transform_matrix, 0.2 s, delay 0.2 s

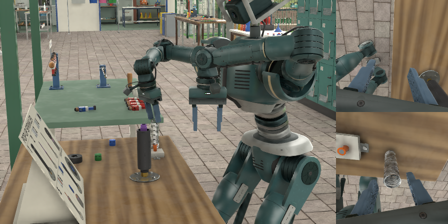R 267 -320 121, -20 0 -98, 0 -100 0, 52. L 362 198 204, 1 0 -100, 85 -52 1, 60. Base. Camera 1274 1575 608, -48 -85 -21, -87 49 -1
right matrix: 0.979 0.000 -0.202 0.267 -0.001 -1.000 -0.001 -0.320 -0.202 0.001 -0.979 0.121; gripper: 0.052
left matrix: 0.525 0.851 0.010 0.362 0.851 -0.525 -0.004 0.198 0.002 0.011 -1.000 0.204; gripper: 0.060
base: 0.000 0.000 0.000

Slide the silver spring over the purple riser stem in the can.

right matrix: 0.979 -0.001 -0.202 0.267 -0.001 -1.000 -0.001 -0.320 -0.202 0.001 -0.979 0.119; gripper: 0.027
left matrix: 0.524 0.852 0.009 0.361 0.852 -0.524 -0.001 0.201 0.004 0.008 -1.000 0.202
